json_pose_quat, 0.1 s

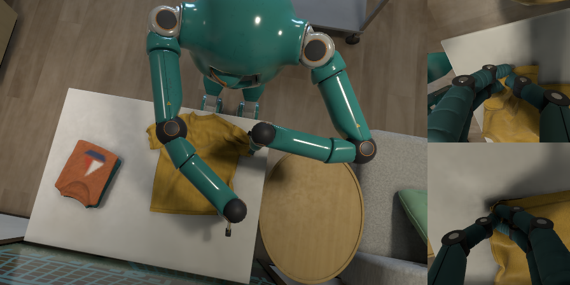R 591 60 29, 1 -4 -100, 7 -100 4, 0, tips 0 -5 146, 12 4 147, -12 3 147. L 322 122 54, -13 3 -99, 95 -28 -13, 0, tips 0 15 142, 12 8 143, -12 2 144. Base. Camera 589 13 1179, -20 -4 -98, -17 99 -1
{"right": {"position": [0.591, 0.060, 0.029], "rotation": [0.018, 0.999, 0.035, 0.005], "gripper": 0.000, "thumb": [0.000, -0.005, 0.146], "index": [0.012, 0.004, 0.147], "middle": [-0.012, 0.003, 0.147]}, "left": {"position": [0.322, 0.122, 0.054], "rotation": [0.050, -0.799, -0.598, 0.045], "gripper": 0.000, "thumb": [0.000, 0.015, 0.142], "index": [0.012, 0.008, 0.143], "middle": [-0.012, 0.002, 0.144]}, "base": [0.000, 0.000, 0.000]}

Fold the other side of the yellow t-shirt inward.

{"right": {"position": [0.593, 0.056, 0.037], "rotation": [0.005, 1.000, 0.030, 0.003], "thumb": [0.000, 0.026, 0.124], "index": [0.012, -0.022, 0.131], "middle": [-0.012, -0.023, 0.131]}, "left": {"position": [0.322, 0.109, 0.069], "rotation": [0.055, -0.791, -0.609, 0.037], "thumb": [0.000, -0.009, 0.130], "index": [0.012, 0.023, 0.132], "middle": [-0.012, 0.022, 0.132]}}
